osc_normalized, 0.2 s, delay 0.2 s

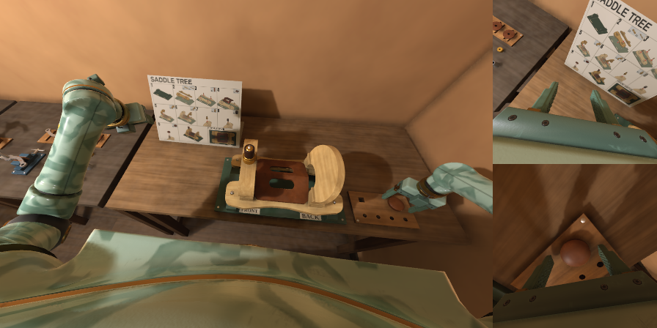R 383 -559 34, 0 1 -100, -49 -87 0, 85. L 465 403 275, 57 23 -79, 37 -93 0, 62. Base. Camera 96 7 654, 54 6 -84, 11 -99 0

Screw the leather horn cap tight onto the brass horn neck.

[-0.001, 0.003, -0.010, 0.000, 0.000, 0.000, -0.54, 0.000, 0.000, 0.000, 0.000, 0.000, 0.000, -0.13, 0.000, 0.000, 0.000]
